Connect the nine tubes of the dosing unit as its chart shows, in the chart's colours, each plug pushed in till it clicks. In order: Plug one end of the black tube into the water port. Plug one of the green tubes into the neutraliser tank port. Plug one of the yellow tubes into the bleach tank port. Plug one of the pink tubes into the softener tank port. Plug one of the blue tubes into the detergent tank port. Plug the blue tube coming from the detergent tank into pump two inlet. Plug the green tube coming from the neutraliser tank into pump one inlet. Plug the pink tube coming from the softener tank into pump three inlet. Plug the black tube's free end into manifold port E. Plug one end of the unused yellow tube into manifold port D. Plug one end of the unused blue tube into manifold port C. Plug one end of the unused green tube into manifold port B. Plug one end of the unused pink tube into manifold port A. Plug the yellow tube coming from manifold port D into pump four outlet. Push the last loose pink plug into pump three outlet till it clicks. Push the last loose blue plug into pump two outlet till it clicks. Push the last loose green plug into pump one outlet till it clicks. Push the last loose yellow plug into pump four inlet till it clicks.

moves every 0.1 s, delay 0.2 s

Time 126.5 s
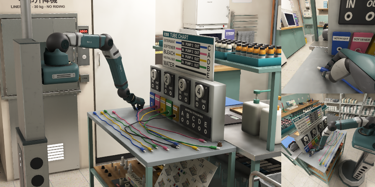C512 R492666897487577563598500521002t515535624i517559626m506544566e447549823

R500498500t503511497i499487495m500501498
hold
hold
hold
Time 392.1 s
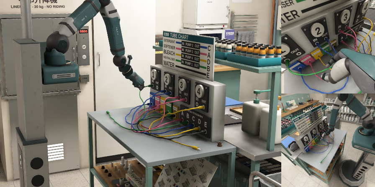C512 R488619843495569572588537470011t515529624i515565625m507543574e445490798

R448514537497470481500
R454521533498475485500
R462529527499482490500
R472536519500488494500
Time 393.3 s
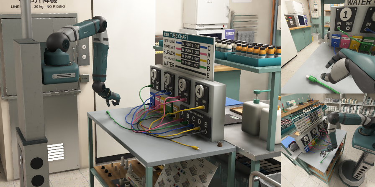C512 R451655868479578559594500534011t515529624i515565625m507543574e437529828

hold
R500500499500500500500
hold
R500501501
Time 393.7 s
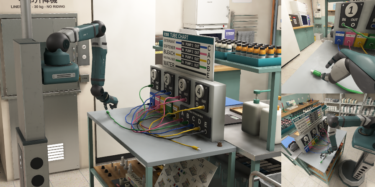C512 R448658869477578558593500536011t515529624i515565625m507543574e436531829

R498506505500499500500
R496512509
R496515513500498500500
R496516514501498500500
R496513511501498500500
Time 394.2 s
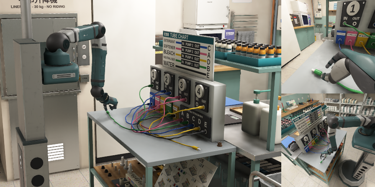C512 R447662873476578558593500538011t515529624i515565625m507543574e435535831

R497509506
R498506504500499500500
R499506504
hold
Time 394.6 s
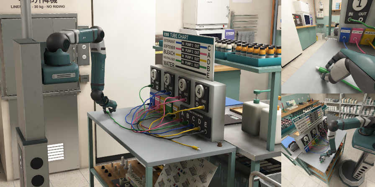C512 R446666876475577558592500540011t515529624i515565625m507543574e433540832

hold
Rt497499500
hold
Rt498504500i500497501
hold
Ri500496500
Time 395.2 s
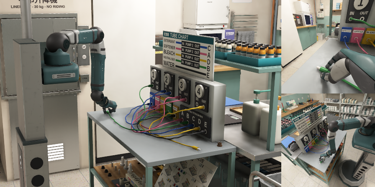C512 R445667877475577558592500540010t517529624i516564625m507543574e433540832

R499504500t498505500i500494500
Rt498505500i500494500
Rt498501500
Rt500510497i502488496m500500499
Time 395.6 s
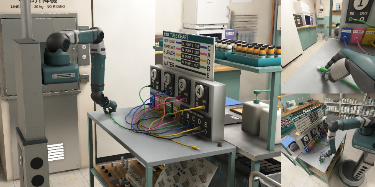C512 R446666877475577559592499540004t517533625i516561627m507543574e433540832

Rt501521492i504479491m500500497
Rt502529487i505472486
R499503500m500500497
R500501501t500528488i503471486m500500497
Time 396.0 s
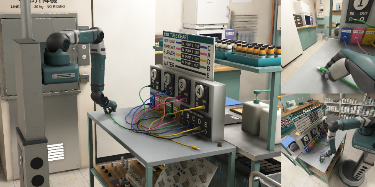C512 R445667877475577558592499540002t518535624i518559626m507544572e433540832

R500501500t501528488m500500497
R500500499
R500499499t502528488m500500497
R500497500
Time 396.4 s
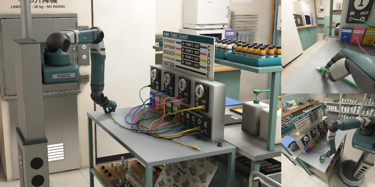C512 R445666877475577558592500540001t517535624i516559626m507544569e433540832

R500496500t502522492i504478491m500500497
R500495500t501514496i502485495m500500497
Rt501513496i502486495m500500497
Rm500501498
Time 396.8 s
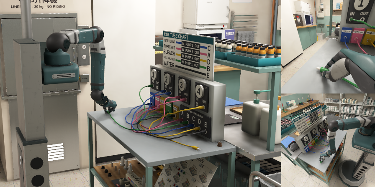C512 R445665877475577558592500540002t516535624i516559626m507544566e433538832

hold
hold
R500489498
R501478497
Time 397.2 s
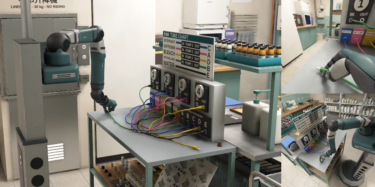C512 R445665877475577558592500540003t516534625i516559626m507545563e433538832

R501466496
R501459495500501500500
R502455494t502516495i503484495
R502454494500502501500t502518493i503482493
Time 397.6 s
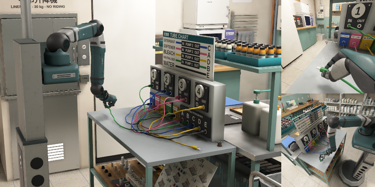C512 R446650875475577558592500539003t516534625i516559626m507545563e433525830

R504454494500503503500t503521492i504479491
R507456494501506505500t503524491i504476490
R514461493503512511500t503526489i505474488
R521468492505519517500t503525490i503476489m500500499
